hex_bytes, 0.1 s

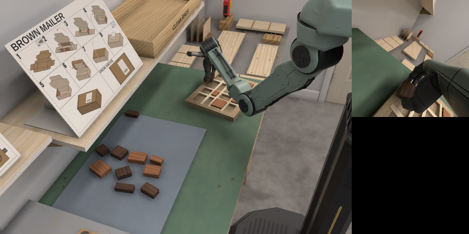R 145 976 1521, -1 100 0, 31 0 95, 46, tips 19 24 149, 30 89 150, 8 89 150, -14 51 67. Base. Camera 1050, -2 64 77, 100 3 0

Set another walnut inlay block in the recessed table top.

7958BA7FF80A8048D0B9D800800800800800800800800800800800800800800800
